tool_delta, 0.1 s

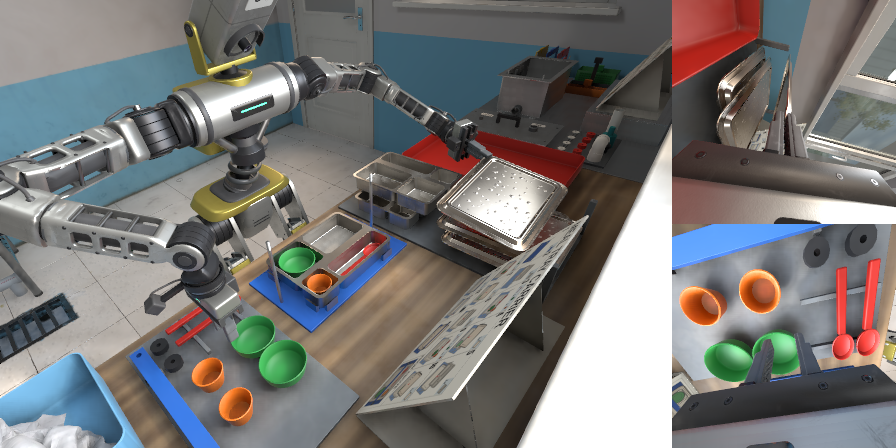R -249 562 424, 0 100 0, -74 0 67, 30. L 387 497 919, 46 13 -88, 6 -99 -12, 4. Base. Camera 1448, -4 61 79, 100 7 0

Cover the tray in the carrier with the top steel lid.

R500500500 L471528496496500500496 B500500500
